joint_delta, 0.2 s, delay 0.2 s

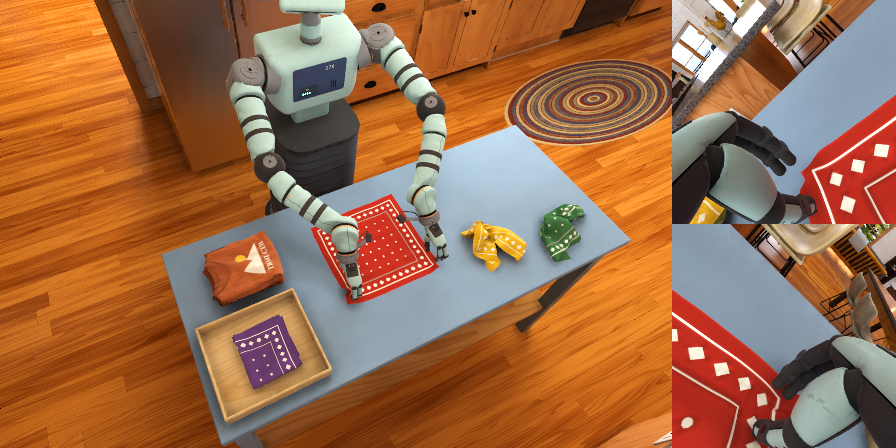R joints 74 26 -72 44 63 -61 77, 691 -158 859, 0 -1 -100, 98 -21 0, 30, tips 13 18 104, 18 61 105, 4 61 105. L joints 84 26 -94 51 66 -54 91, 696 122 882, 11 1 -99, -98 -17 -11, 31, tips 13 -18 105, 18 -61 106, 4 -61 105. Torso joints 279. Base. Camera 1203 -503 2098, -50 27 -82, 43 90 3

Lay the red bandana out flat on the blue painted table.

R514552483588524459545500t500500500i500500500m500500500 L521534482555512486526501t500500500i500499500m500500500
